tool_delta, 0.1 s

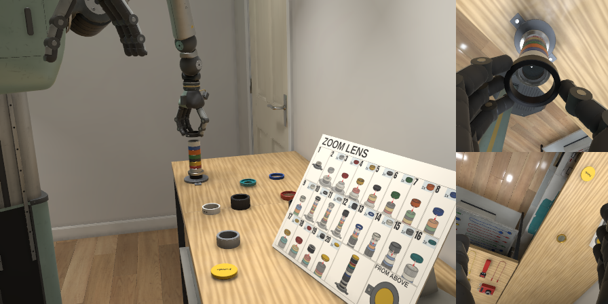R -221 15 804, 0 100 0, 77 0 64, 126, tips 0 -75 145, 23 74 147, 0 74 147, -23 74 147. L -140 329 1653, -3 100 1, 80 3 -59, 52, tips 0 35 145, 23 -28 146, 0 -34 147, -23 -25 146. Base. Camera 1363, -1 24 97, 100 5 0

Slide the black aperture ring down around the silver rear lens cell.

R500499500500500500500 L501500511500500500486t500489498i500504499m500511498r500502500 B500500500
